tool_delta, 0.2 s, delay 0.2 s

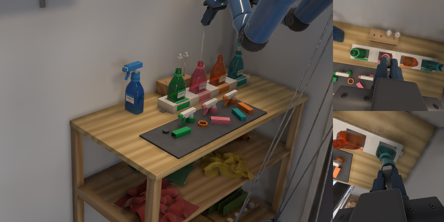R 394 574 2005, 0 100 0, 22 0 97, 17. L 198 476 1794, -31 90 30, 69 0 72, 11. Base. Camera 828, 3 45 89, 100 -7 0

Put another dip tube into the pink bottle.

R500500500500500500492 L481501540500500500497 B500500500
